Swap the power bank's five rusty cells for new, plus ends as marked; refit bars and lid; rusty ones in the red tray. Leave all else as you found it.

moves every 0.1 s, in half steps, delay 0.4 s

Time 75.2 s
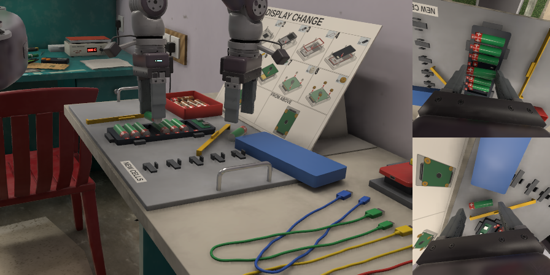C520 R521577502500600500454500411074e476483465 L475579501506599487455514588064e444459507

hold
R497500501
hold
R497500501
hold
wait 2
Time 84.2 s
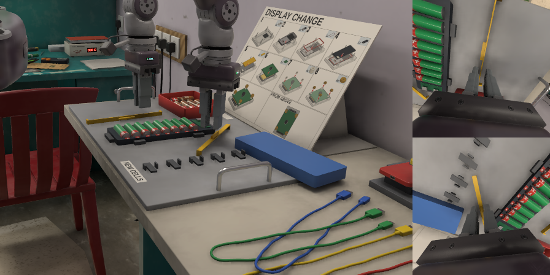C520 R506579489500600500406500535016e470470460 L465581531503600496449505586016e442460526

R503518508500498500500 L498516499
R499520502 L498512499501500498484
R500516500
R499510497501500498484
R499504497
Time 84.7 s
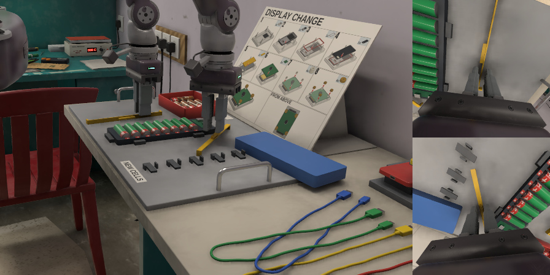C520 R508582493500600500406501535016e471475462 L466587531500600500449500586016e446464525

hold
hold
R498500499
R496488498500502500500
R491474501500506500500
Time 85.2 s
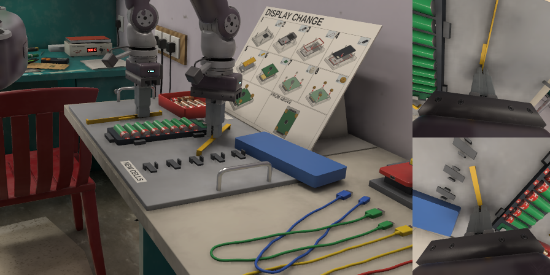C520 R508585493501600500406501535003e472477463 L465587531500600500449500586001e446465525

R468470504500522500500 L498498499
R440476509500540500500 L498494499
R411486515500560500500 L498490499
R395492517500572500500 L498490499
R402496517500568500500
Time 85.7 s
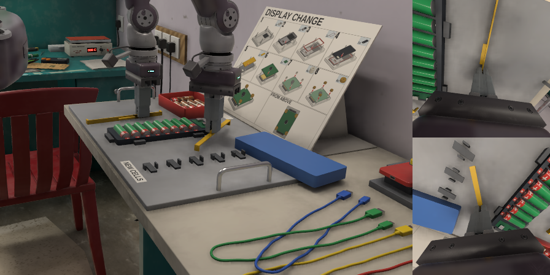C520 R505581493501600500409501541003e469472462 L465587531500600500449500586001e446464525

R417500513499558502500
R442502508501542503500
R464502504502526501500
R482502501500512500500
L499500497
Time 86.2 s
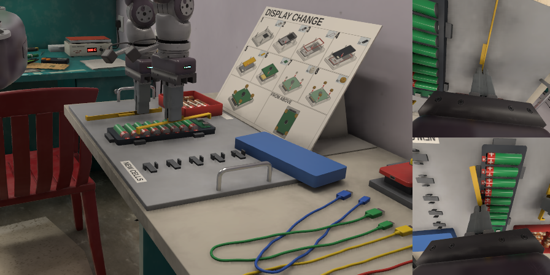C520 R482578497501600499445501584003e457464466 L465585531501600500449500586001e445463524

hold
hold
hold
hold
hold
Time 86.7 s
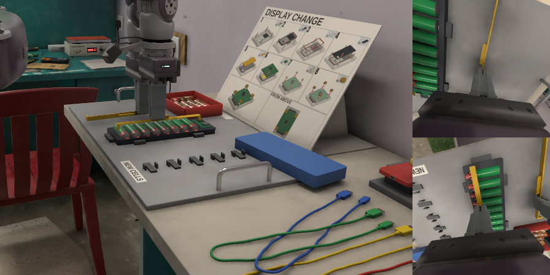C520 R477578498501600500456501590003e454463467 L465585531501600500449500586001e445463524

hold
R499502497
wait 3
R496508498501500503500
R496514498
R496518498
R498516499
R498516499
R498514499
R498516499
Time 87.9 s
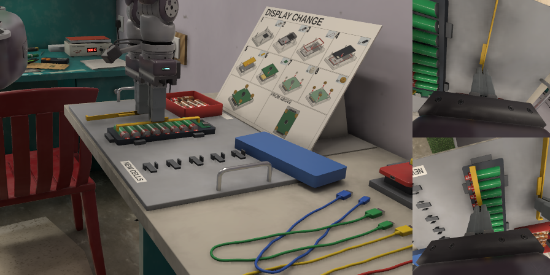C520 R477580498499600500456500590003e455465468 L465585531501600500449500586001e445463524

R498520499
hold
hold
R498510499
R498502499500500500513
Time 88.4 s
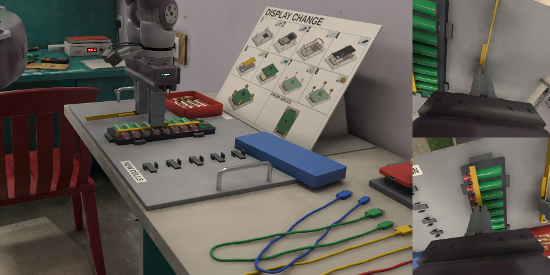C520 R477582498500600500456500590003e455467469 L465585531501600500449500586001e445463524

R498500499
hold
hold
R497498497502500501500 L499498497
R493486495512500507500 L500488494498500499500
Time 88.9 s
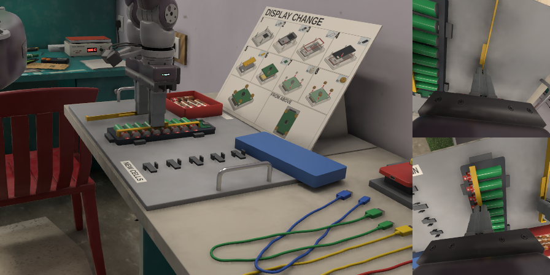C520 R477582498500600500456500590016e455466469 L466585531500600500449500586001e445463524

R489472495523500512500 L505476489493500497500
R490470493531500515500 L511476474482502492500
R486476492533500518500 L519480460473504486500
R486478492539500521500 L525482450464504483500
R485474494545500523500 L530482443459504478500
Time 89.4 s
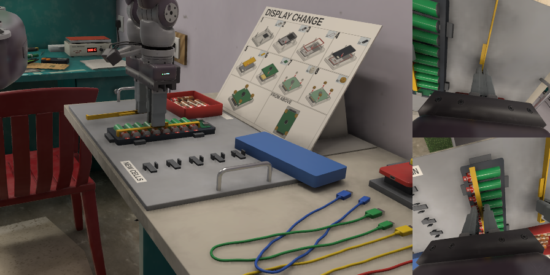C520 R476580498496600506456493589016e456463465 L466583530501600499449501586001e444460524

R485470494550500525500 L535480437454504476500
R486468492550498525500 L536478435453504473500
R488470493545500521500 L534476440454504474500
R490476493536500517500 L530476445458504476500
R491484496523500512500 L524480454465502479500
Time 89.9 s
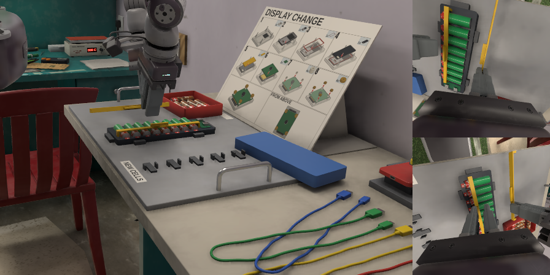C520 R473572496480590538461457581016e458462449 L472578519514595471454532583001e438461527

R494494498510500507500 L516488468476502485500
L508494482484502491500
L501498492
hold
hold
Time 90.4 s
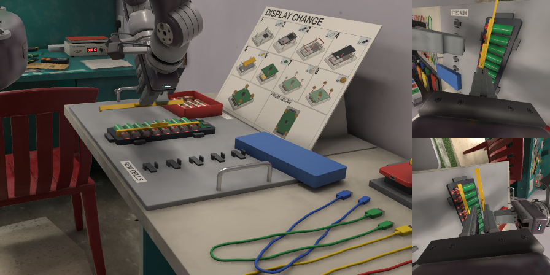C520 R471566494467570564469428563016e461466441 L480572505530575440466567566001e438467529

hold
R497514507
R498524514
R497524516
R495518513
R494512508
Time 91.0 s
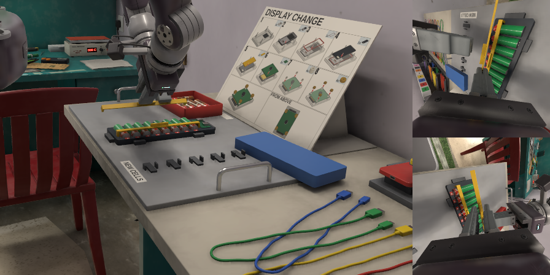C520 R471566494467569564470428562016e461467441 L481571504531571437469571563001e438468530

R496508505501500498484
hold
R498502499
R498502499
hold
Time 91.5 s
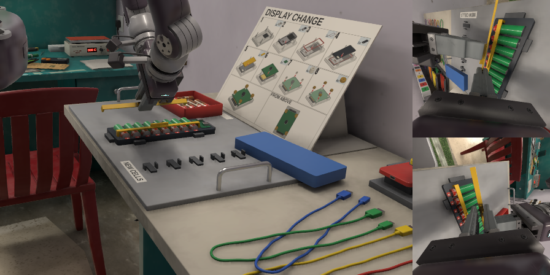C520 R470571498467569564470428562015e462470444 L481571504531571437469571563001e438468530

hold
L498500499500500500515
hold
hold
hold
L497498503
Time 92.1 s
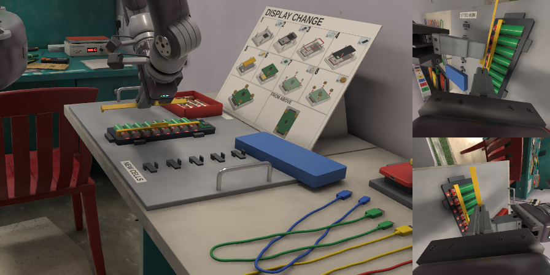C520 R470571498467569564469428562003e462470444 L481571504531571437469571563016e438468530

L492490508
L488478519
L482466532
L483468530
Re496496498 L491484516e493478510
hold
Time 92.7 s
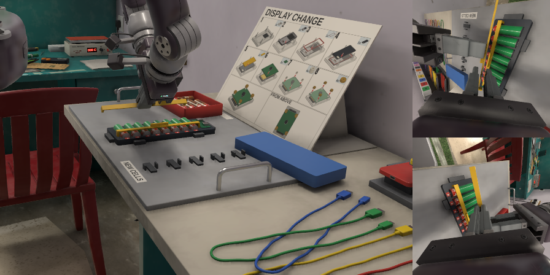C520 R470571498467569564469428562003e462470444 L480568506531571437469571563016e436465531

hold
hold
R499504502490502493500 L491500507506500502540
R501510507479500489500 L483498521512500507540
R502516512464500483500 L470496541523500512540
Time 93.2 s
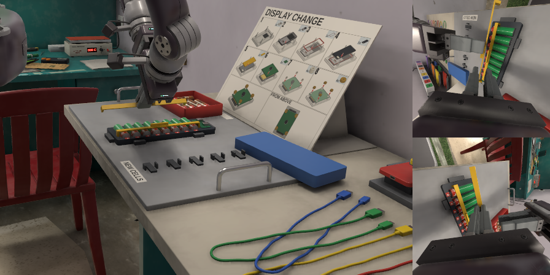C520 R470571498467569564469428562003e462471444 L478564510531571437469571563016e434462534

R503522512455500479500 L458494558534500517540
R506520516452500475500 L449492570540500519540
R509518515450500475500 L447490575543500522537
R509516515450500475500 L445490579546500524500
R509516515452500475500 L445490579546502524500
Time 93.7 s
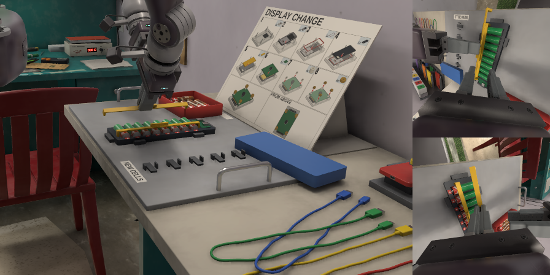C520 R471574500476585546463448577003e458466451 L472563518525582448463557573057e430455533

R509512510461500479500 L447488573543502522500
R507508505470500483500 L452488567540500519500
R504504500485502489500 L465492548531500515500
L477494529521500511500
L490498513
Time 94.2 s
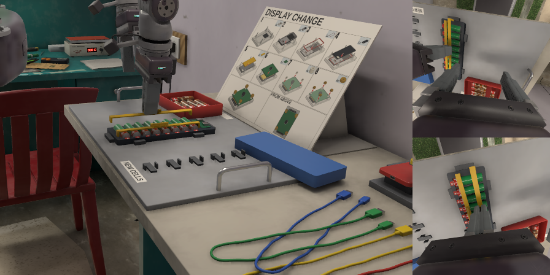C520 R473578505495600506456492589003e454463470 L458560538508598484456518588094e424444530

L497500503506500502500
hold
hold
R495510502500498500500
R492520503499498502500
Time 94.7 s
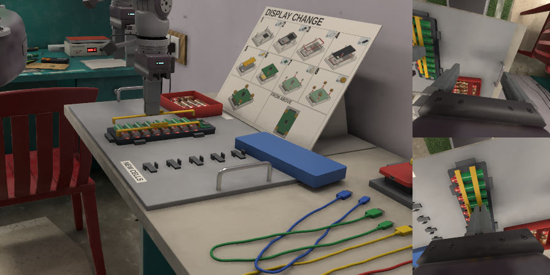C520 R473578505500600500456500590003e452464472 L453558546500600499455500589094e423442529

R495520502
R498518499
R499516497
R499516497
R498516499
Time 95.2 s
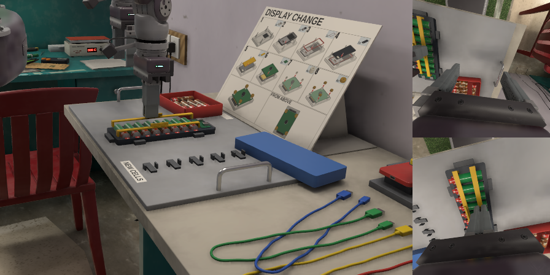C520 R472581506499600499456500590003e453466474 L453558546500600500455500589094e423441529

R498520499
R498522499
hold
hold
R498512499
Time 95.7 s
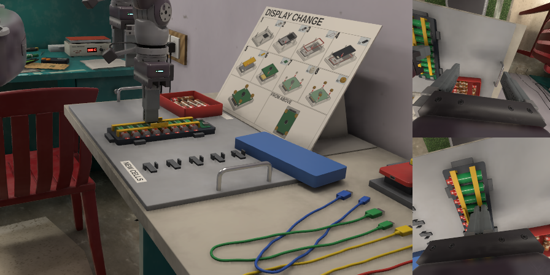C520 R473582506499600500456500590003e453468474 L453558546500600500455500589094e424442529

R499502497500500500513
R499500497
L498500499
hold
R500498496
R512490492500508500500
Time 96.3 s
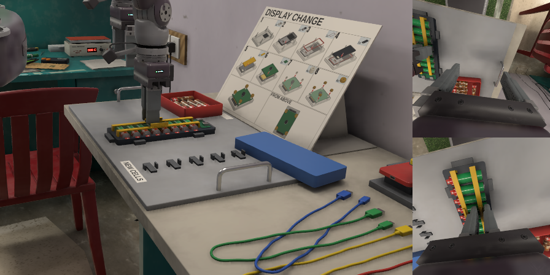C520 R473582506499600499456500590016e453468474 L453558546500600500455500589094e423442529

R532484485500522500500
R561486474500540500500
R585492462501554498540
R605496453499566497540
R612496450499572497540
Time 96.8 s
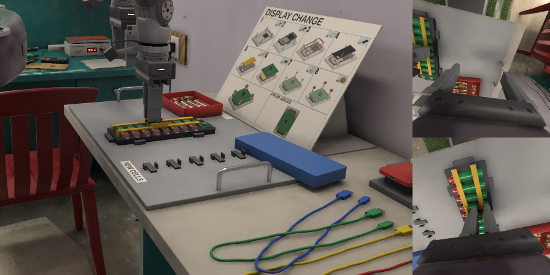C520 R476580505499600499462500593016e455466473 L453558546500600500455500589094e423441529

R615496449499576497538
R618496448499576497500
R617496449499576497500
R614496451499574497500
R604498455499566497500
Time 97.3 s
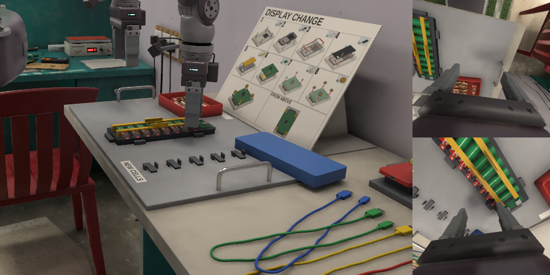C520 R503578494499600500520501598094e469469463 L453558546500600500455500589094e423441529

R585498462499554497500
R559498473500538496500
R537500483500526496500
R518500493
R503502497500504500500
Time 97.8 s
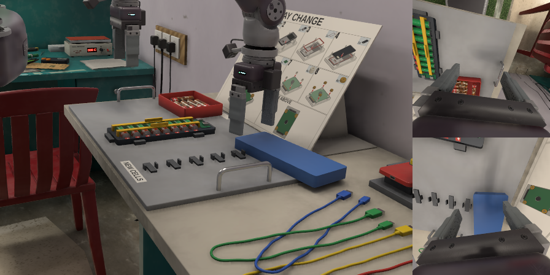C520 R531577482499600500573501568094e482480454 L453558546500600500455500589094e423441529

hold
hold
R506504492
R512510481
R522518468501500498500
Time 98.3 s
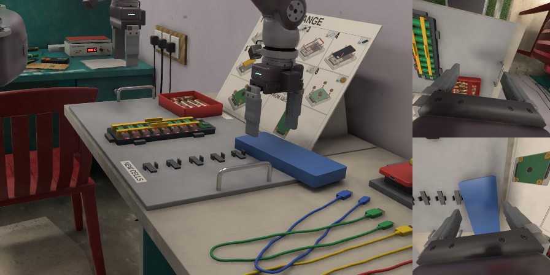C520 R536577479499600500581501558094e485482452 L453558546500600500455500589094e423441529

R528522460
R524520463
R518516473
R508520486
R502526496
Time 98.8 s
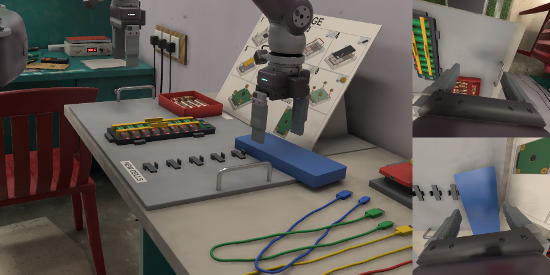C520 R540580474500600500581500559094e487486449 L453558546500600500455500589094e423441529

R498526499
R498518499
R498512499
R498508499501500498472
hold
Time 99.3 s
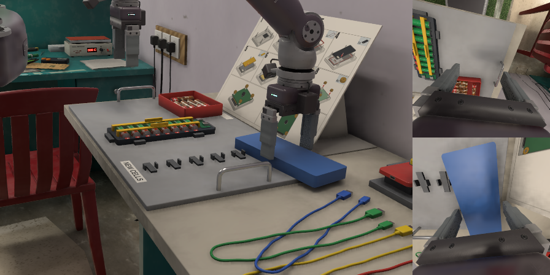C520 R543585470500600500581500559094e489492447 L453558546500600500455500589094e423441529

R498502499500500500500
hold
R498498499
R498486499
R495470502500496500500
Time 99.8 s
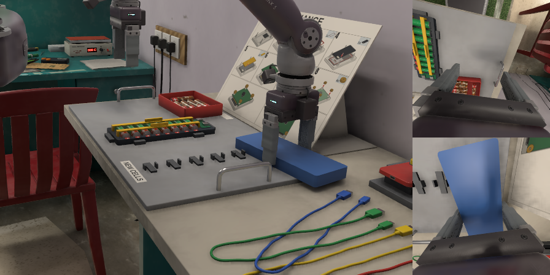C520 R543587470501600500581500559083e489493447 L453558546500600500455500589094e423441529

R473458512500484500500
R448456526500470500500
R420470540500452500500
R398488550499438502500
R390498556499432502500
